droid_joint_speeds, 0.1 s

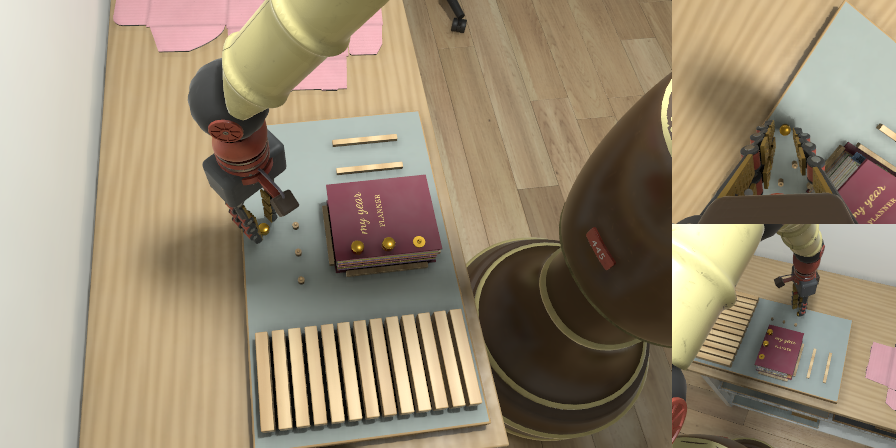R joints 17 41 30 72 1 37 47, 662 -196 828, 0 1 -100, -90 -43 -1, 26. Torso joints 279. Base. Camera 670 167 1555, -14 -40 -91, -95 30 1

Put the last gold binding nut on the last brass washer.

[0.01, 0.09, 0.02, -0.05, 0.00, -0.06, -0.01, 0.80, 0.000, 0.000, 0.000, 0.00]
